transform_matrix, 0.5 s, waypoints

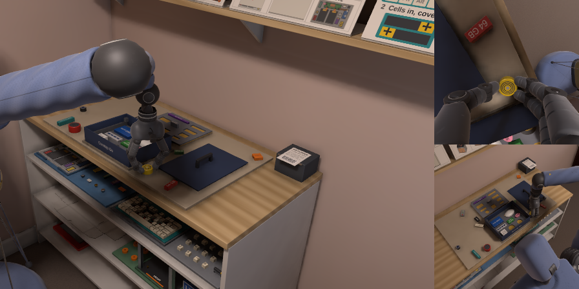R 591 -337 41, 0 0 -100, -95 32 0, 28, tips 0 -26 176, 15 24 177, -15 26 178. Base. Camera 12 -1432 782, 55 69 -47, 80 -59 7
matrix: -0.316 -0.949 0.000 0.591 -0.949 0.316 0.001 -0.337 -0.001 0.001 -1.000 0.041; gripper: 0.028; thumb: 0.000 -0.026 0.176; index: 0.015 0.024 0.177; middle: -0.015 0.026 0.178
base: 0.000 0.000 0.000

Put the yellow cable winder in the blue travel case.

matrix: -0.316 -0.949 0.000 0.590 -0.949 0.316 0.001 -0.337 -0.001 0.001 -1.000 0.055; gripper: 0.012; thumb: 0.000 -0.015 0.173; index: 0.015 0.015 0.176; middle: -0.015 0.015 0.175
